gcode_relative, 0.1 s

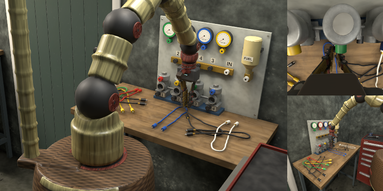R 660 -236 46, 5 -3 -100, -37 -93 1, 13. Base. Camera -915 -298 746, 91 15 -39, 18 -98 3

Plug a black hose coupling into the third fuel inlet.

G91 G1 X3.9 Y-2.3 Z2.0 A0.0 B0.0 C0.0 S0.0
